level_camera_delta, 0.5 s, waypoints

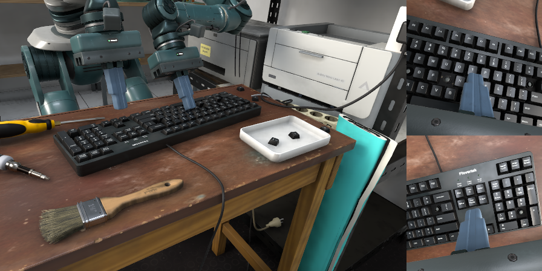R -139 216 494, 19 95 -23, -77 0 -64, 0. L -14 254 597, 36 83 -42, -76 1 -65, 0. Base. Camera 289, 3 49 87, 100 -7 0

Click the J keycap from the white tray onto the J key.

R501501499500500500500 L509482506503499502501 B500500500
